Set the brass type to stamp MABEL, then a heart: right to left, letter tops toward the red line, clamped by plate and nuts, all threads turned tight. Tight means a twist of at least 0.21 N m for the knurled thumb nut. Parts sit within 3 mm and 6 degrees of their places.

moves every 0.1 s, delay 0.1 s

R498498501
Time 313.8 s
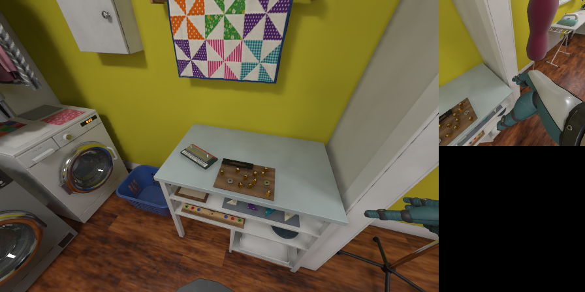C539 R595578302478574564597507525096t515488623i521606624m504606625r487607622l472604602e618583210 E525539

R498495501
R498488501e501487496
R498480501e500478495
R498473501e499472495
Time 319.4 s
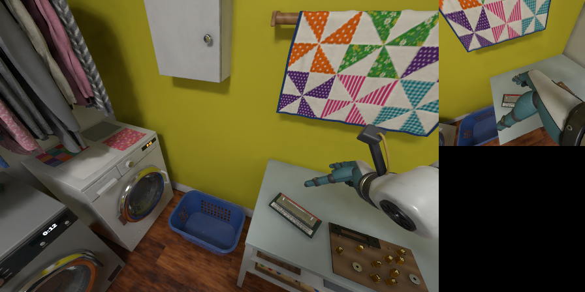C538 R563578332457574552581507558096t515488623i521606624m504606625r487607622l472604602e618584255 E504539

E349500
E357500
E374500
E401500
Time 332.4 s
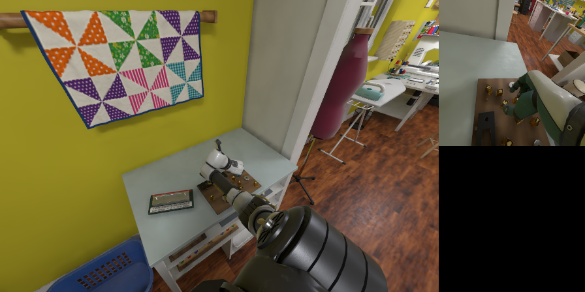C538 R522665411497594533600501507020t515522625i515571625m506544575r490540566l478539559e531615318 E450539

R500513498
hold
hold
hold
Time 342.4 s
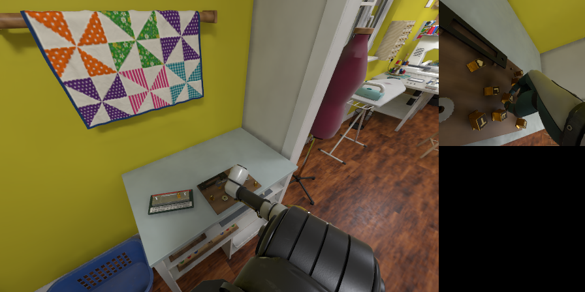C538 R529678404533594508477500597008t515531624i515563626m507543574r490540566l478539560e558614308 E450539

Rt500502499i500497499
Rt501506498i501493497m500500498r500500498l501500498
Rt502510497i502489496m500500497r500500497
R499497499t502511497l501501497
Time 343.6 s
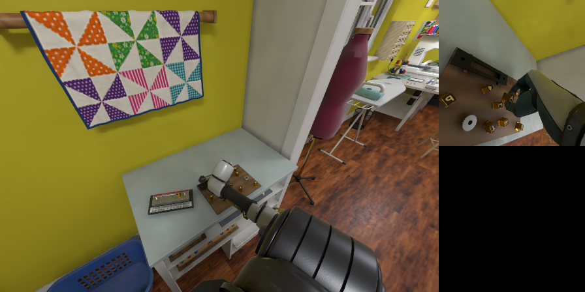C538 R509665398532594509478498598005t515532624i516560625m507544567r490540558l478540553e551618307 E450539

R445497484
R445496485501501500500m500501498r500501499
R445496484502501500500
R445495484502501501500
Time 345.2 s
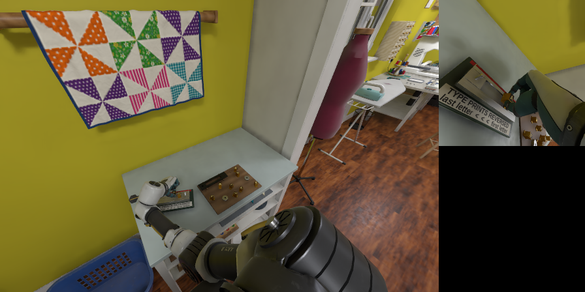C538 R445670381531594514483491598006t516532624i516561625m507545563r490542556l478542551e490619293 E450539

hold
hold
R502498498
R503499498
R503501498
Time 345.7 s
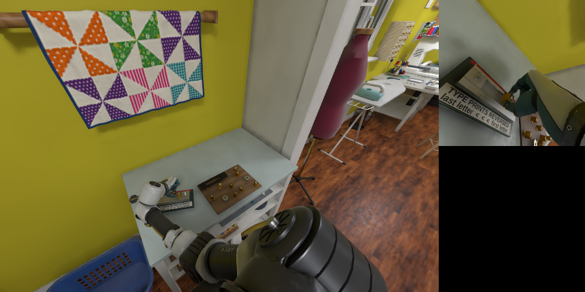C538 R446671381531594514483491598006t516532624i516561625m507545563r490542556l478542551e491619293 E450539

R502502498
R501502497
R501501497
R501500496499500500500
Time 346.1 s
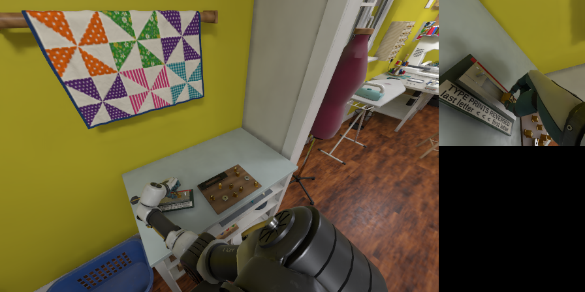C538 R447672380531594514483491598006t516532624i516561625m507545563r490542556l478542551e491620292 E450539

R501500496498500499500
R501500498496500499500
R501500500494500499500
R502499501495500499500
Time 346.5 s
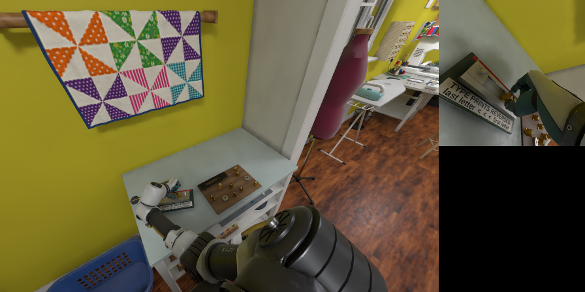C538 R447673380532594510483495598005t516533624i516561626m507545563r490542556l478542551e491620293 E450539

R502499502497500499500
R502499501498500500500
hold
R501498499500500500500
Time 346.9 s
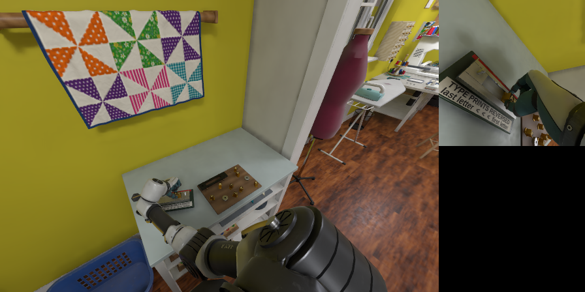C538 R447673381532594506482500598005t516533624i516561625m507545563r490542556l478542551e490618295 E450539

hold
R500499499
hold
hold
R500498499t500505499i501494499
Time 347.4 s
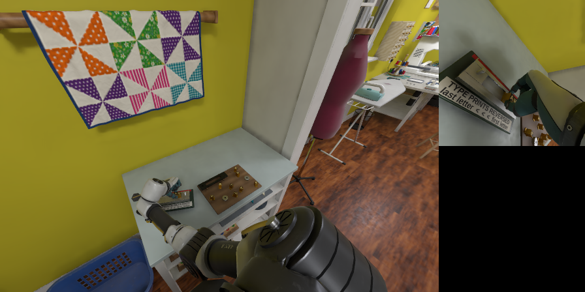C538 R447673381533594506482500598005t516533624i516561625m507545563r490542556l478542551e491618295 E450539

Rt500499500i500499500
R500497499t500498500i500502500
R501494499t500496500i500504500
R501484499t500492500i500509500m500500502r500499502l500499501
R504474501500501501500t499492500i499508500m500498507r500497503l501497503
R517471509500503504500m499498507r500499506l500499504
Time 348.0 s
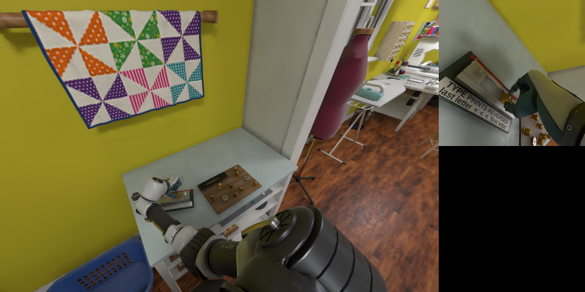C538 R448670381533594506483500598012t516528624i516566626m507545563r490542556l478542551e491619295 E450539

R534475519499505508500m499499508r500499504l500499503
R545485526498507511500r500500503l501499506
R550493530498508512500m500500502r500500502
R551499530499508512500m500500502r500500502
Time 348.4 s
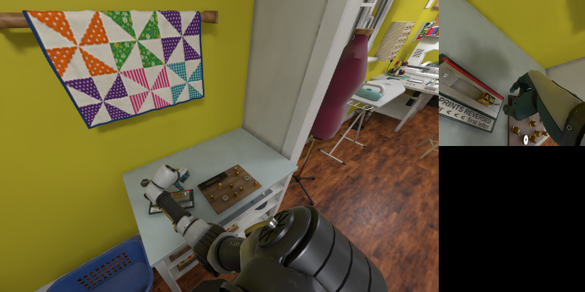C538 R457662386525597504487500599020t515523624i515572626m506543571r490540561l478540555e501621300 E450539

R550500529500508512500r500500502
R550500528500509513500r500500502
R550500529501509513500r500500502
R551500529501508512500
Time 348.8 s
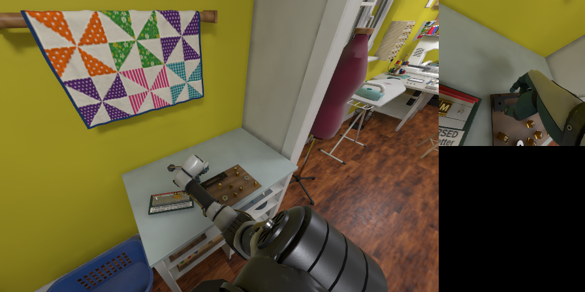C538 R476662398508600500499500600020t515522624i515572626m506543574r490540564l479539559e521621309 E450539

R551500528501508512500
R550500528501508512500
R550501529502509512500
R550501529503509512500
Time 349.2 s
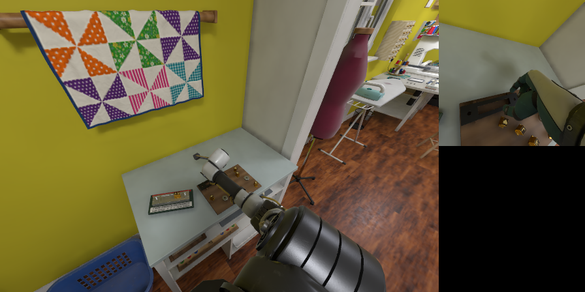C538 R499663412488599501513500599020t515522624i515572626m506543574r490540565l479539559e542615316 E450539

R551501528503508512500
R548502527503508512500
R544505524503507511500
R529512515502505507500
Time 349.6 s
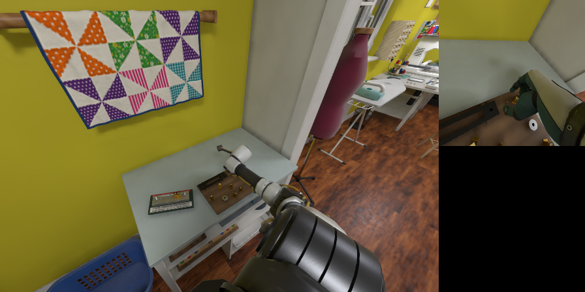C538 R516664423474596506523500597020t515522624i515572626m506543574r490540566l479539559e555606321 E450539

R514516507
R502513501
R499504499501501500500
hold
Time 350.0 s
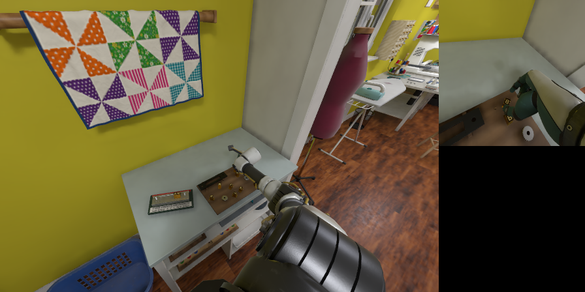C538 R527670429466593510528500596020t515522624i515572626m506543574r490540566l479539559e552605323 E450539

R499498497500500500500
hold
hold
R500506499t500505500i500493500
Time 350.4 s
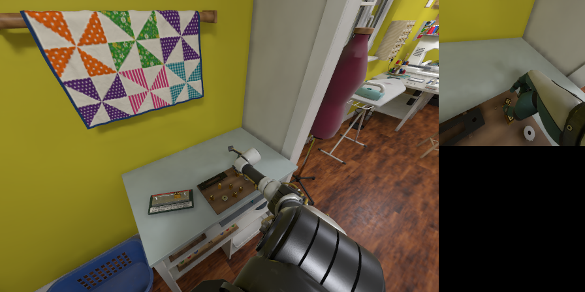C538 R527670429465593511529500596020t515522624i515572626m506543574r490540566l479539559e553606323 E450539

R500513499500501500500
R499515499i500493499
R499512499t500504500i500493499
R499509498t500504500i500494500
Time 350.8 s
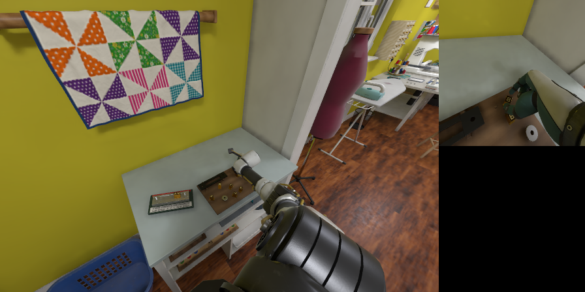C538 R527674429465593511530500596013t515526624i515566626m506543574r490540566l479539559e548607323 E450539

R500505498t500504500
Rt500504500i501495500
Rt500501499i501497499
Rt500506498i501493497m500500499r500500499l500501499
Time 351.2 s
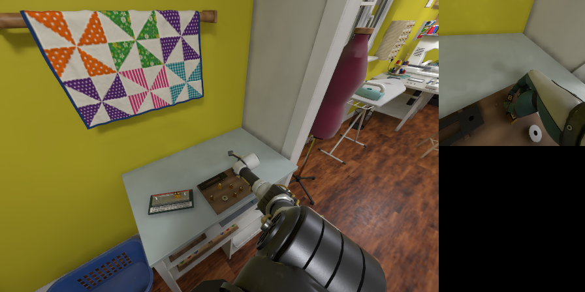C538 R527678429465593511530500596007t515530625i515560626m506543574r490540566l479539559e545607324 E450539

Rt501510497i502490496m500500497r500500497l500500497
Rt501512497i501489497
R499495499i501490497m500500497r500500497l501500497
R499485499m500500497r500500497l501501497
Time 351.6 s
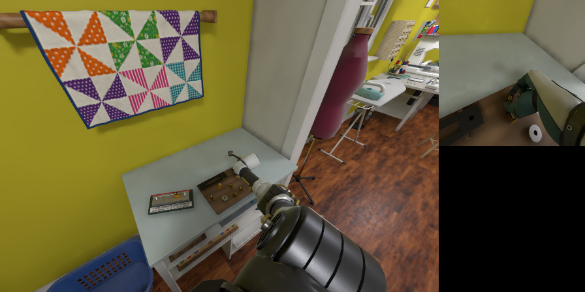C538 R527678429465593511530500596006t515531624i516559625m506544572r491540563l479539557e545607323 E450539

R497474497m500500497
R486468489500498499500m500500497r500500497l500500498
R472468481501496500500m500500497r500500497l500500498
R460477475501493500500
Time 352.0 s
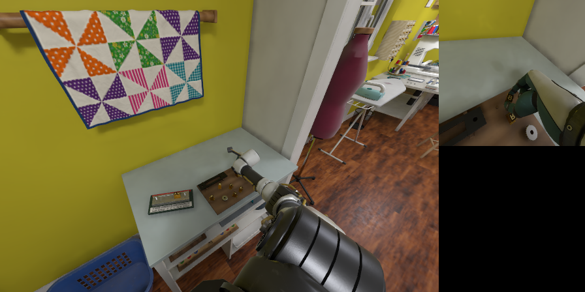C538 R526672429466593511530500596006t515531624i516559625m506544569r491540560l479540554e552606321 E450539

R453487471501492500500m500500497r499501498l500501498
R450495470501492500500
R450496471501492500500m500500497
R451497471501492500500m500501498r500501499l500501499
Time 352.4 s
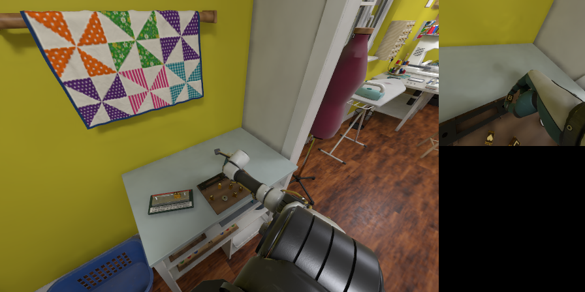C538 R507664417465593509519498598006t515531624i516559625m506544565r490541557l479540552e555610316 E450539

R451496471502492500500
R451496471502491500500
R450495471501491500500r500502499
R451495471501492500500
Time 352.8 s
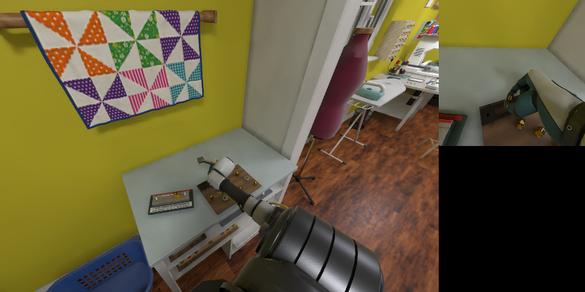C538 R489664407465593507509496599006t515531624i516559625m506545563r490541556l478541551e546618309 E450539

R451496471501492500500
R452496471501492501500
R451496471501492501500
R452496471502492500500
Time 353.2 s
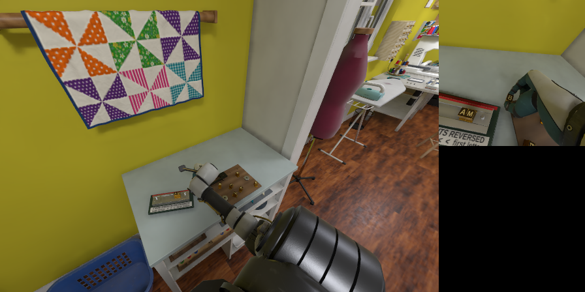C538 R466663394464593504496494600006t515531624i516559625m506545563r490543556l478541551e533624302 E450539

R452497471502492500500
R458504474501493501500
R467512480501494501500
R481519488
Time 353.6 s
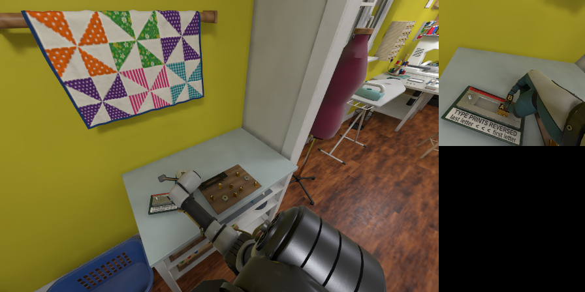C538 R448663383463593502486492599006t515531624i516559625m506545563r490543556l478541551e518627294 E450539

R493519495
R499511498
hold
hold
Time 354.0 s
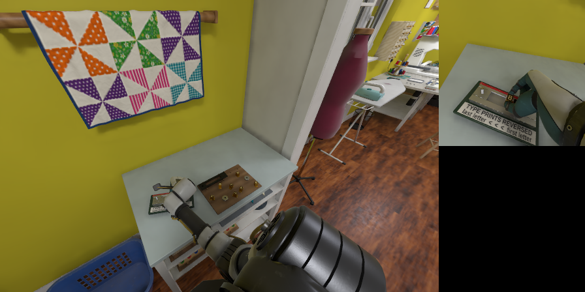C538 R443670380463593502483491598006t515531624i516559625m506545563r490543556l478541551e514628292 E450539

hold
R501499500
R502501501
R502502500
R501502499
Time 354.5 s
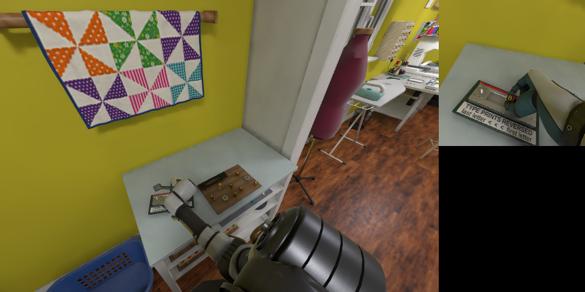C538 R443671381463593502483491598006t515531624i516559625m506545563r490543556l478541551e514627292 E450539

R501502497
R501501496
R501500496499500499500
R501499497498500499500
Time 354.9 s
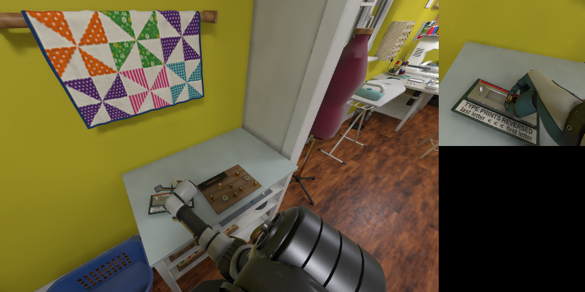C538 R443672380463593502483491598006t515531624i516559625m506545563r490543556l478541551e515628291 E450539

R501499499496500499500
R501500501494500499500
R501500502494500499500
R501499502
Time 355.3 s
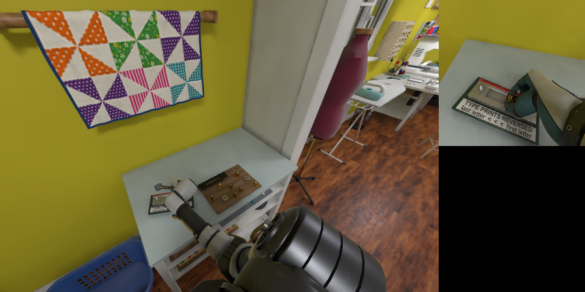C538 R444673380464593497483497598006t515531624i516560625m506545563r490543556l478541551e514627293 E450539

R501498501499500500500
R501498500
hold
hold
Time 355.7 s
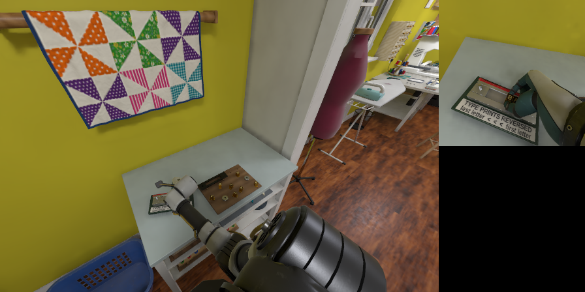C538 R444673381464593494483500598006t516531624i516559625m506545563r490543556l478541551e514627295 E450539

Rt501505499i501495499
R501497499t499500500i500501500
R501496499t500498500i500502500
R500495499t499496500i499504500
R500489499t499491500i499511500m500500502r500499502l500499501
R499482499i499510500m500501504r500497503l501497503
